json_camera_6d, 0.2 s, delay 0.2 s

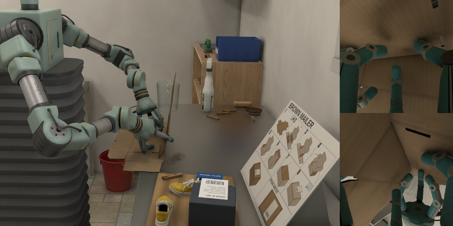R -39 95 1557, 54 33 77, -78 -14 61, 88, tips 0 -53 147, 42 27 147, -46 27 147. L -63 80 1659, 33 93 -13, 11 10 99, 43, tips 0 39 149, 22 -12 147, -22 -12 146. Base. Camera 1487, 2 -95 -30
{"right": {"position": [-0.039, 0.095, 1.557], "rotation": [-0.305, 0.935, -0.182, -0.781, -0.136, 0.609], "gripper": 0.088, "thumb": [0.000, -0.053, 0.147], "index": [0.042, 0.027, 0.147], "middle": [-0.046, 0.027, 0.147]}, "left": {"position": [-0.063, 0.080, 1.659], "rotation": [-0.936, 0.345, 0.064, 0.106, 0.104, 0.989], "gripper": 0.043, "thumb": [0.000, 0.039, 0.149], "index": [0.022, -0.012, 0.147], "middle": [-0.022, -0.012, 0.146]}, "base": [0.000, 0.000, 0.000]}

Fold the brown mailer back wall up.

{"right": {"position": [-0.042, 0.099, 1.559], "rotation": [-0.257, 0.949, -0.184, -0.771, -0.086, 0.631], "gripper": 0.093, "thumb": [0.000, -0.052, 0.147], "index": [0.053, 0.027, 0.147], "middle": [-0.046, 0.027, 0.147]}, "left": {"position": [-0.082, 0.022, 1.707], "rotation": [-0.824, 0.274, 0.496, 0.541, 0.122, 0.832], "gripper": 0.048, "thumb": [0.000, 0.033, 0.147], "index": [0.027, -0.015, 0.146], "middle": [-0.027, -0.015, 0.146]}, "base": [0.000, 0.000, 0.000]}
